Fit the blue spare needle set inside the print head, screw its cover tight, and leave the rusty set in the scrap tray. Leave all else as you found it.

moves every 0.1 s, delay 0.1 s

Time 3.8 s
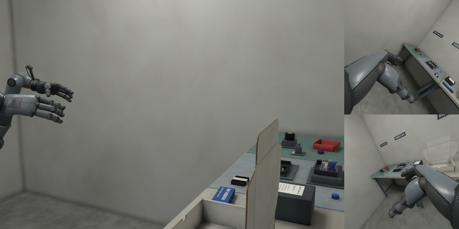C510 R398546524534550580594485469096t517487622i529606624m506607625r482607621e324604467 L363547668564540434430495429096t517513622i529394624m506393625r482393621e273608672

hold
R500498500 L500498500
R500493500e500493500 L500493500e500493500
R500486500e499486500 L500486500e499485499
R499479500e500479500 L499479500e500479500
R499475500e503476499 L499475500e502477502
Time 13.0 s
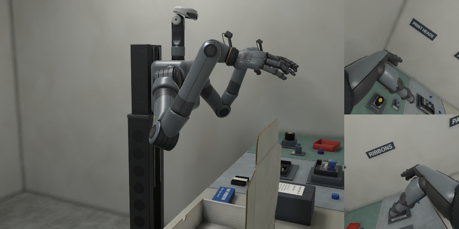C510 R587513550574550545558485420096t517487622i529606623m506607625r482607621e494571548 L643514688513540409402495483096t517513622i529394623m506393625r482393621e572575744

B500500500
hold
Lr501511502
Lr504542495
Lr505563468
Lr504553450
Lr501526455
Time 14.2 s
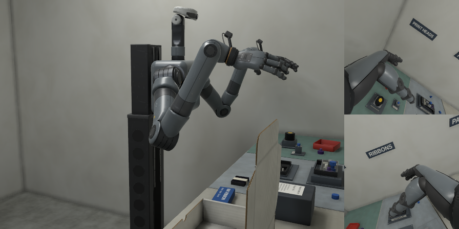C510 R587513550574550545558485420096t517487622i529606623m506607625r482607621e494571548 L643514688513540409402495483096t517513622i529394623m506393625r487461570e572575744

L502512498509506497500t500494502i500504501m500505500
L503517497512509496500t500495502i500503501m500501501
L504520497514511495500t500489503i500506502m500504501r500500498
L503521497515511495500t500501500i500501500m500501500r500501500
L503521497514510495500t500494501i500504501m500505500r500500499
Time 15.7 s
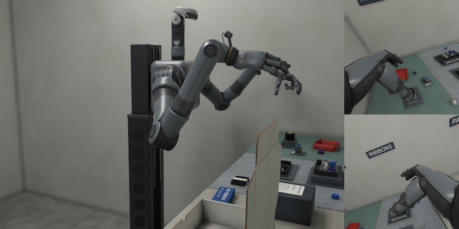C510 R587513550574550545558485420096t517487622i529606623m506607625r482607621e494571548 L647546684493591460409511541089t517506623i528400625m506400624r487460567e573566753

L502526495514510495500
L503530495514511495500
L504536494514511495500
L504543493513509496500
L505548493510507497500
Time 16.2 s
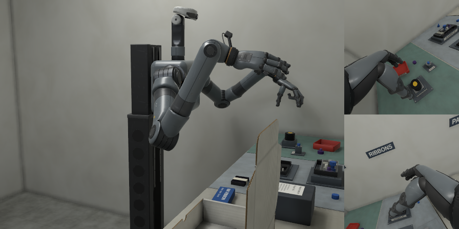C510 R587513550574550545558485420096t517487622i529606623m506607625r482607621e494571548 L649563682496599487421505561089t517506623i528400625m506400624r487460567e574564754

L504544494507506497500
L503534496504504498500
L502520498502515499500
L500508499501536500500e509493498
L500501501500549500500e518488493
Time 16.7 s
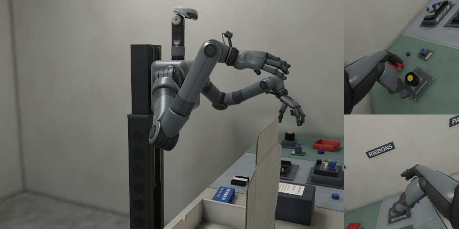C510 R587513550574550545558485420096t517487622i529606623m506607625r482607621e494571548 L651583680500600500432500574089t517506623i528400625m506400624r487460567e573566754

L501499501499553500500
L501498500499553501500
L500498499499553501500
L499498499499554500500
L499499500500554500500e533469472
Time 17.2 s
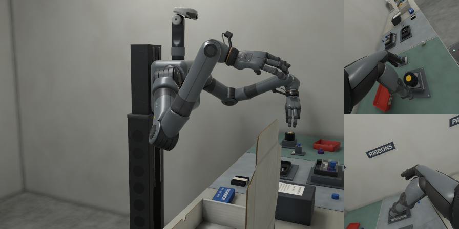C510 R587513550574550545558485420096t517487622i529606623m506607625r482607621e494571548 L651583680500600500522500598089t517506623i528400625m506400624r487460567e586558745

L500499500500554500500e532457475
L501498501500553500500e528454474
L501499501500551500500e523457472
L500499501500548500500e517460474
L500499501500545500500e513460476
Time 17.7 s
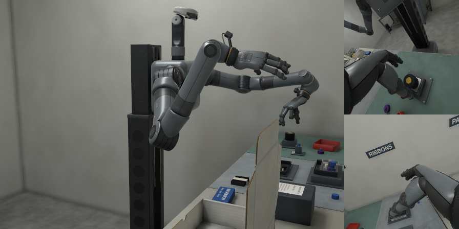C510 R587513550574550545558485420096t517487622i529606623m506607625r482607621e494571548 L651583680500600499594500533089t517506623i528400625m506400624r487460567e602538731

L500500501501541500500e508463480
L500500501501532500500e505474485
L500501501500517500500
L500501501
hold
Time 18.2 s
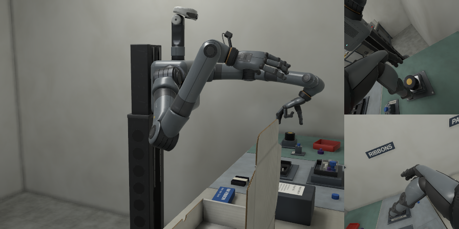C510 R587513550574550545558486420096t517487622i529606623m506607625r482607621e494572548 L651583680500600500595500470089t517506623i528400625m506400624r487460567e606522722

hold
hold
hold
hold
L501507496t500495500i500504500m500505500e502497492
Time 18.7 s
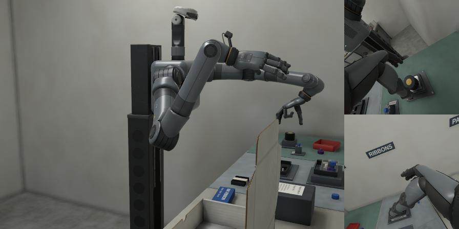C510 R587513550574550545558485420096t517487622i529606623m506607625r482607621e494571548 L651583680500600500595500470089t517506623i528400625m506400624r487460567e606523722

L502514494t500489500i499509500m500511500e502497488
L502520495t500488500i499511499m500513500
L501524498t500488500i499510500m500512501
L500524500t500488500i499511500m500512500
L500520500500500500500t500488500i499513500m500512500
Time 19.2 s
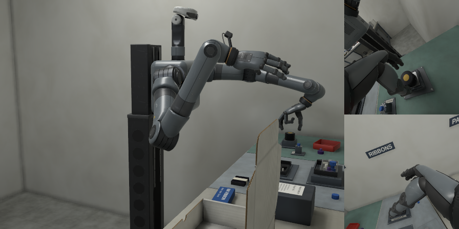C510 R587513550574550545558486420096t517487622i529606623m506607625r482607621e494571548 L652591678500600500595500470065t517494624i527412625m506413624r487460567e606524718

L499515500t500489500i499511500m500512500
L500509500t500491500i499511500m500505500
L500505500t500502500i500501500m500501500
Lt501492498i500504499m500505498r500500499
Lt501481496i499509498m500510497r500500497
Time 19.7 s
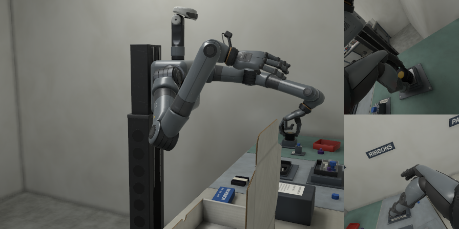C510 R587513550574550545558485420096t517487622i529606623m506607625r482607621e494571548 L652598678500600500595500470043t517484624i526424625m506424625r487460567e606528716

Lt502472493i499514497m500513496
Lm500513496r500500497
Lt502472493i499516497m500515496r500500497
L500501500500499500500r500500497
L500501500500493500500r500500497
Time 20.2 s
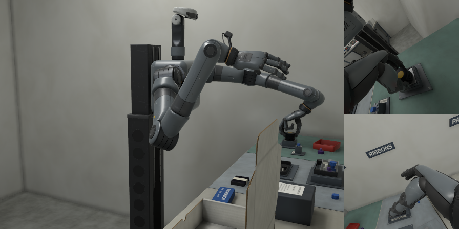C510 R587513550574550545558485420096t517487622i529606623m506607625r482607621e494571548 L652598678500600500595500470040t517482623i526425624m506425624r487459562e606528716

L500501500500486500500t503472493i499515497r500500497
L500502500500476500500
L500502499500466500500t506472493r500499497
L500502499500456499500
L500502500500450499500
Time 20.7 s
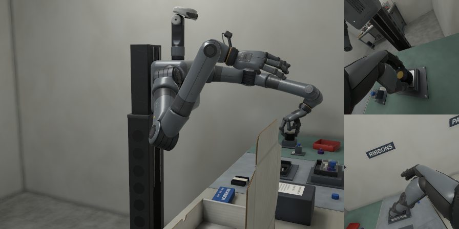C510 R587513550574550545558485420096t517487622i529606623m506607625r482607621e494571548 L652598678500600500599500512040t514482623i526426624m506425624r487459558e606529720

L501501501500447500500t506472493r500499499
L501501501500446500500
L501502501500447499500
L500502501500447499500
L500502501500448500500
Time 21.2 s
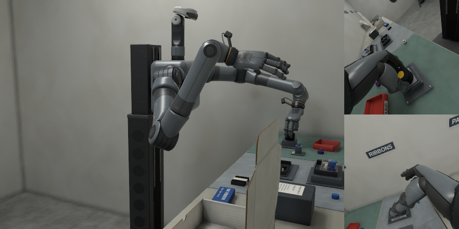C510 R587513550574550545558485420096t517487622i529606623m506607625r482607621e494572548 L652598678500600501546499589040t518482623i526426624m506426624r486458557e598527743

L500502502500447500500
L500502502500447499500
L501503503501453496500
L498505504503461494500t501471492r500499500
L498503504505462493500
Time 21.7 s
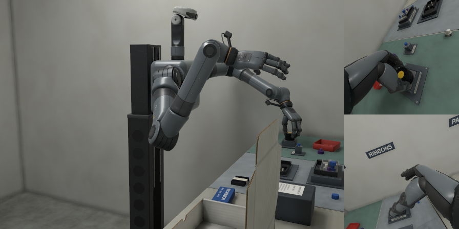C510 R586513550574550545558485420096t517487622i529606623m506607625r482607621e493572548 L652598678502600503456498590040t519482623i526425624m506426624r486458557e586518759

L499502502503451497500
L500501500494434503500
L500501499491431502500
L500502499496439500500
L500502498500446499500
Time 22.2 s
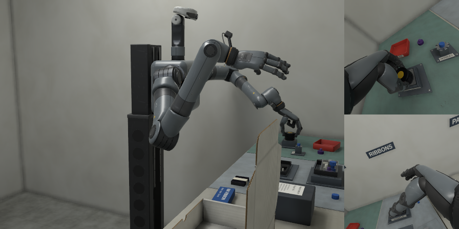C510 R587513551574550545558485420096t517487622i529606623m506607625r482607621e494571548 L652598678499600499400499508040t517482623i526425624m506425624r486457557e585525760

L500502499501447500500
L500502500500447500500
R500500500 L500502499500448500500
L500502499501448500500
L500502499501449500500
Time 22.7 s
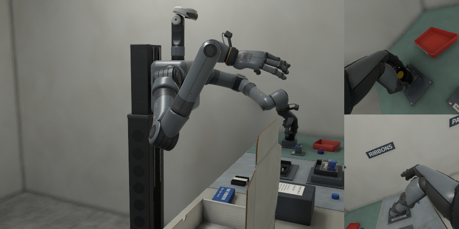C510 R587513550574550545558485420096t517487622i529606623m506607625r482607621e494571548 L652598678501600498438499422040t516482623i526425624m506425624r486457557e596539743

L500502500501456500500
R501500500 L500501500501467500500
L500501500500481500500t505472493
hold
hold
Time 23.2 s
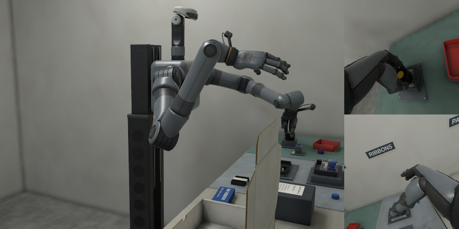C510 R587513550574550545558485420096t517487622i529606623m506607625r482607621e494571548 L652598678501600500493500400040t516482623i526425625m506425624r486457557e602540729

L500501499
Lt503478495i499511498m500511497e503491498
Lt501493499i500504499m500504499
L500501499500501500500t500501500i500499500m500499500e502493499
L500501499500502500500t500502500i500499500m500499500e502491500
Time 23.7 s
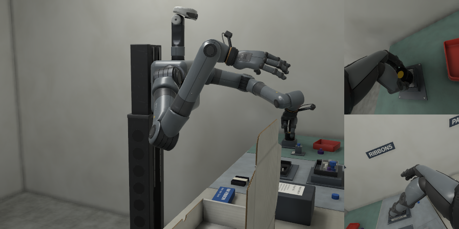C510 R587513550574550545558485420096t517487622i529606623m506607625r482607621e494571548 L652598678501600500493500400042t517482623i526424624m506424624r486457557e602538728

L500501500500505500500t500502500i500499500m500499500e501490503
L500501500500522500500t500502500i500498500m500498500e497490514
L500500500500541500500t500506500i500495500m500495500r500501502
L500500500500550500500t500507500i501492500m500492500r500501505
L499500500500551501500t500505500i501495500m500494500r500501505
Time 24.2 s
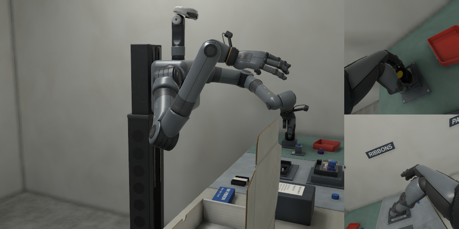C510 R587513550574550545558486420096t517487622i529606623m506607625r482607621e493571548 L652599677501600500452500412051t517487623i527420625m506420625r486457557e601532734

L499500500500551501500t500502500i500498500m500498500r500501505
L500501501500551500500r500501505
L500501501500551500500r500501504
L500500501499551500500r500501503
L500500501499551500500t500499500e478480524
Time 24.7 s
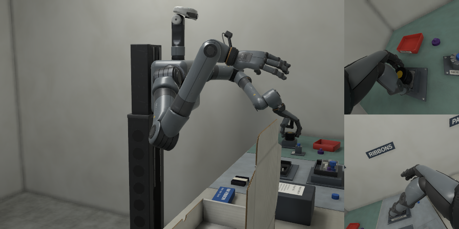C510 R587513550574550545558485420096t517487622i529606623m506607625r482607621e493571548 L652599677500600501400500490058t517491623i527416625m506416625r487459565e591525753

L499500501499550501500
L500499500499545501500
L501499500499541500500e496481502
L502499500499536500500e505474491
L502499501499530500500
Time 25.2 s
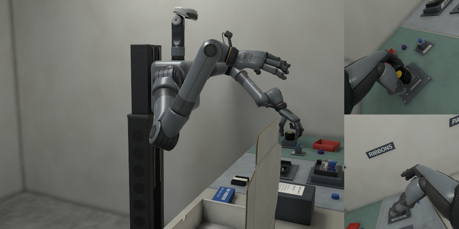C510 R587513550574550545558485420096t517487622i529606623m506607625r482607621e494571548 L651599677500600500428500569057t517490623i527416625m506416625r487460566e584516761

L502499501500526500500
L501500502501525500500e508491489
L500500501501526500500
L499500500500530501500
L499501499500534501500
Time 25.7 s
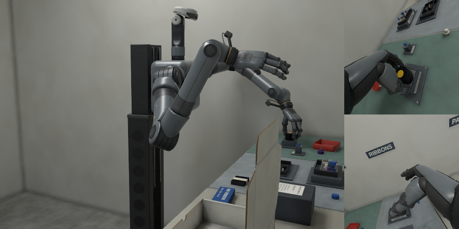C510 R587513550574550545558485420096t517487622i529606623m506607625r482607621e494571548 L652599678501600501471499596057t517490623i527416625m506416625r487460566e588509755

L499500499500538501500
L499501499500544501500e520518475
L500501500500549501500
L500500500500552500500
L500501500501552500500e521515456
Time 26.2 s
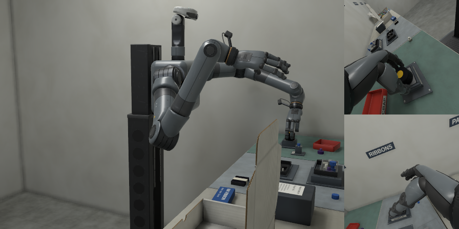C510 R587513550574550545558485420096t517487622i529606623m506607625r482607621e494571548 L652599678500600499549500587057t517490623i527416625m506416625r487460566e597519745

L500500500501551500500
L500499500501552500500
L500500501502551500500
L501500501502551500500e507503463
L501500501502552500500
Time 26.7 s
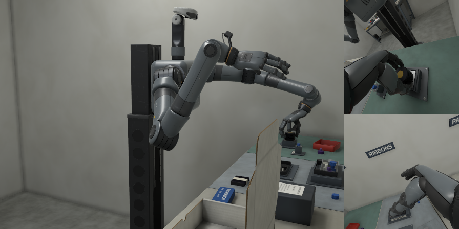C510 R587513550574550545558485420096t517487622i529606623m506607625r482607621e494571548 L651599677500600499600500509057t517490623i527416625m506416625r487460566e605526723

L500500500501549499500
L500500500501545499500e502496491
R500500501 L501500501501535500500
L501500501501518500500
L500500500
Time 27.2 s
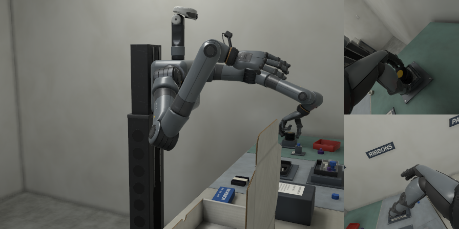C510 R587513550574550545558485420096t517487622i529606623m506607625r482607621e493571548 L651599677499600499577500436057t517490623i527416625m506416625r487460566e607525714

hold
hold
Lt500495500i500505500m500504500
L500499501t500489500i499510500m500510500
L500499501500499500500t500495500i500502500m500502500
L500499501500498500500t500501500i500501500m500501500
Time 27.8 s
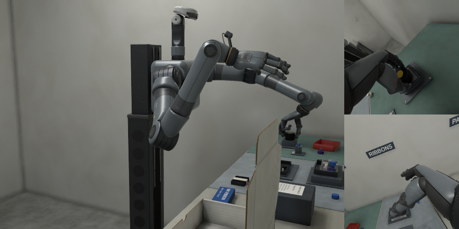C510 R587513550574550545558485420096t517487622i529606623m506607625r482607621e493571548 L652599678500600500577500436045t517484623i526422625m506422625r487460566e607525714

L500499501500498500500t500498500i500502500m500502500
L500500501500498500500t501486498i499509499m500509498r500500499
L500501501500494500500t502475495i499513498m500513497r500500497
L500501500500485499500t503472493i499514497m500514496
L500502500500474499500r500500497
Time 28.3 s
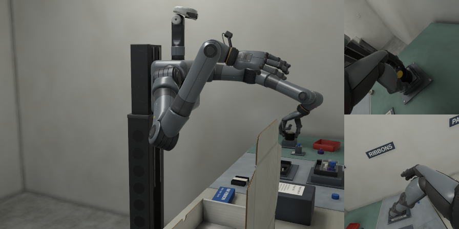C510 R587513550574550545558485420096t517487622i529606623m506607625r482607621e493571548 L652599678500600500582500443042t516482623i526424624m506424624r487460564e607525715

L500502500500461500500t503472493i499515497m500515496r500500497
L500502500500452500500
L500502500500449500500m500514496r500500497
L500502501500449500500t503474494i499514498m500513497r500500497
L500502500500450499500t503475494i499513498m500512497
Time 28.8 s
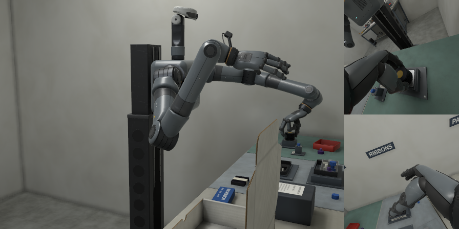C510 R587513550574550545558485420096t517487622i529606623m506607625r482607621e493571548 L652599678500600501598500519041t516482623i526424624m506425624r487460560e606528721

L500502500500449499500t503477495i499512498r500499498
L500502500500449500500t503478495m500511497r500499498
L500502500500448500500t503479496i499511498
L500502501500448499500m500510498r500499499
L500502501500449499500t502479496
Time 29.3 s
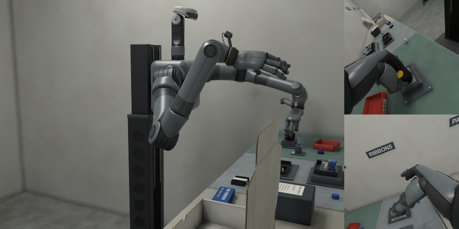C510 R587513550574550545558485420096t517487622i529606623m506607625r482607621e493571548 L652599678499600501541499591041t517483623i526424625m506425624r487459557e598525743

L501503501500450499500
L501503502500449499500
L501504503501456495500
L497506504504464494500t501477495r500499500
L498504505506463493500
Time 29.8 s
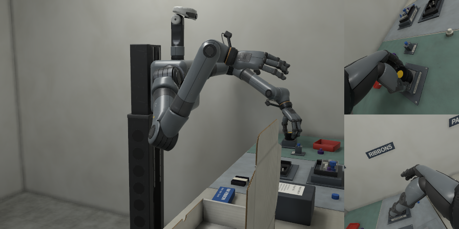C510 R586513550574550545558485420096t517487622i529606623m506607625r482607621e493571548 L652599678502600503455498589041t518482623i526424624m506425624r487458557e586516759

L500502503503451497500i499513498m500511497
L500501500494435502500
L501502500491433502500
R501499501 L501503500495441500500
R500500500 L500503499499447499500
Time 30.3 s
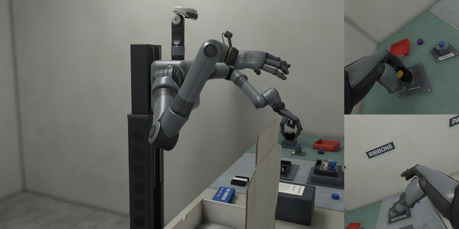C510 R587513551574550545558485420096t517487622i529606623m506607625r482607621e493571548 L652599678499600499400499509041t516482623i526424624m506425624r486457557e585523760

L500502499501448500500
L500502500501448500500
R501500500 L500503500501450500500
L500503500501450500500
L500502500501451500500
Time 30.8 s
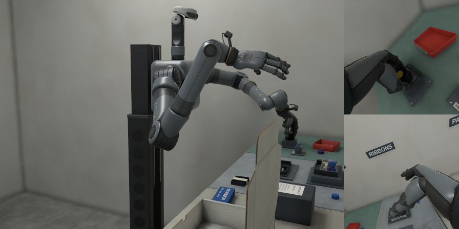C510 R587513550574550545558485420096t517487622i529606623m506607625r482607621e493571548 L652599678501600498436499423041t515483623i526425624m506425624r486457557e596536744

L499502500501458501500
L499502500501468501500
L499502500501483500500
L499502500501495500500
Lt504477495i499511498
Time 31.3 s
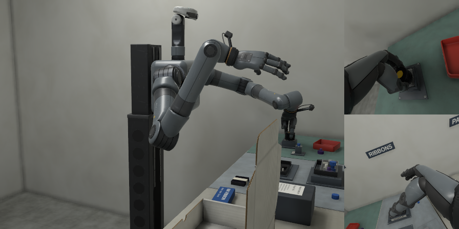C510 R587513550574550545558485420096t517487622i529606623m506607625r482607621e493571548 L652599678502600499488500401041t515483623i526425624m506425624r486457557e601542730

hold
Lt503484497i499508499m500508498e502491501
Lt500495500i500502500m500502500
L500502500500501500500t499501500i500499500m500499500e502493500
L500502500500502500500t499501500i500499500m500499500e502493500
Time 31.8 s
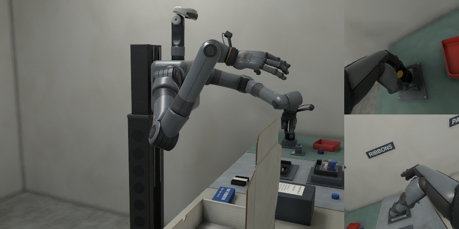C510 R587513550574550545558485420096t517487622i529606623m506607625r482607621e493571548 L652599678502600500488500401043t516483624i526424625m506424624r486457557e602539730

L500502500500507501500t499502500i500498500m500498500e501492503
L500501500500525501500t500502500i500498500m500497500
L500500500500542500500t500506500i501494500m500493500r500501502
L499500500500549500500t501505500r500501505e488483534
L499500500500551500500m500496500r500501505
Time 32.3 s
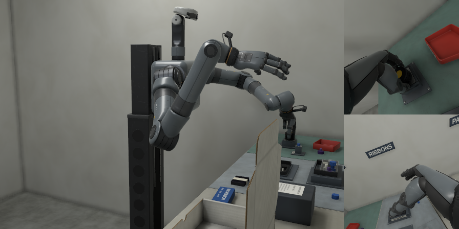C510 R587513550574550545558486420096t517487622i529606623m506607625r482607621e494571548 L652599678501600499446500416053t516488624i527419625m506419624r487458558e600535736

L499500500500551500500r500501505
L499500500500550500500r500501505
L500499500500551500500r500501504
L500500501500551500500r500501503
L500500501499551500500
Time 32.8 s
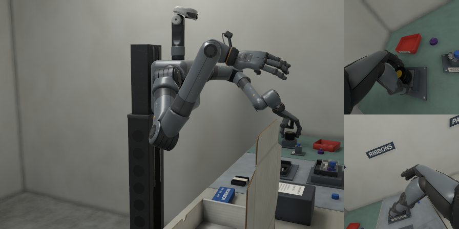C510 R587513550574550545558485420096t517487622i529606623m506607625r482607621e493571548 L652599678500600500400500495057t516490624i527417625m506416624r487459565e590526755

L499499501499549500500
L500499500499545500500e492481506
L501499500499540500500e501473496
L502498500499534500500e506470490
L503497501500529500500
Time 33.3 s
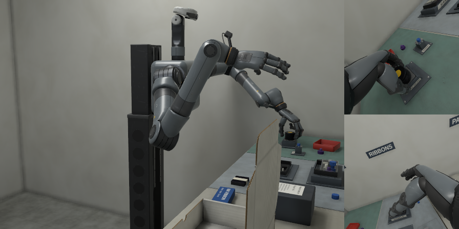C510 R587513550574550545558485420096t517487622i529606623m506607625r482607621e494572548 L651600678500600500430500572057t516490624i527417625m506416624r487460566e584515761

L501499501500526500500
L500500501500525500500
L500500500501526500500
L500501500501531501500
L499500499500536501500
